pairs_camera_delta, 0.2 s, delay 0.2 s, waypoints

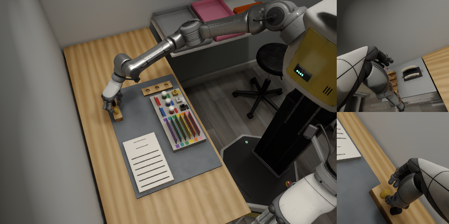R -265 -27 1307, -2 59 81, -64 61 -46, 30, tips 15 28 134, 25 74 135, 7 74 135, -11 43 71. L 231 224 574, 0 57 82, 81 -48 34, 104, tips 9 10 133, 25 -112 135, 7 -113 135, -11 -113 131. Base. Camera 1156, 0 -57 -82

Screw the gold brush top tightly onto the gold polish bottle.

R: position x=+0 y=+3 z=+5 rotation rx=+0.0 ry=-0.2 rz=-0.4 grip=-6 thumb thumb_x=+1 thumb_y=+4 thumb_z=+0 index index_x=+0 index_y=-3 index_z=+0 middle middle_x=+0 middle_y=-3 middle_z=+0 ring ring_x=+0 ring_y=+0 ring_z=+1 | L: position x=+0 y=+0 z=+0 rotation rx=+0.0 ry=+0.0 rz=+0.0 | base forward=+0 left=+0 turn_left=+0.0
